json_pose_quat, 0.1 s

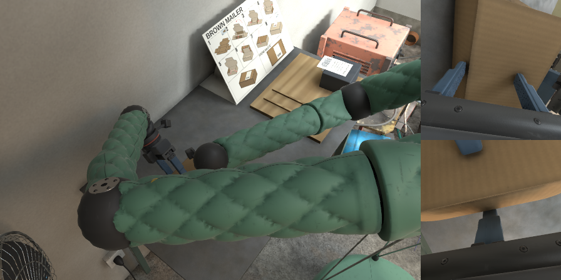R 565 362 89, 13 2 -99, 17 -99 0, 0. L 690 382 94, -63 -11 -77, -76 -13 63, 81. Camera 125 673 1041, 49 -38 -79, -67 -74 -6
{"right": {"position": [0.565, 0.362, 0.089], "rotation": [0.005, -0.994, -0.084, -0.066], "gripper": 0.000}, "left": {"position": [0.690, 0.382, 0.094], "rotation": [0.258, 0.719, -0.608, -0.217], "gripper": 0.081}}

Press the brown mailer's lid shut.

{"right": {"position": [0.582, 0.364, 0.085], "rotation": [0.011, -0.989, -0.083, -0.122]}, "left": {"position": [0.689, 0.381, 0.094], "rotation": [0.259, 0.719, -0.606, -0.220], "gripper": 0.080}}
